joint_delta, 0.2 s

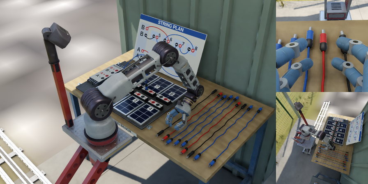R joints 14 65 86 -12 84 -97, 618 -150 62, -82 -2 -57, -2 100 0, 43, tips 18 -29 147, 18 30 147, -18 23 146, -18 -23 146. Torso joints 513. Camera -415 -1007 1267, 55 60 -58, 71 -70 -6

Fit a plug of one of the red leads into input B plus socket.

R500501500500498500499t500500500i500500500m500500500r500500500
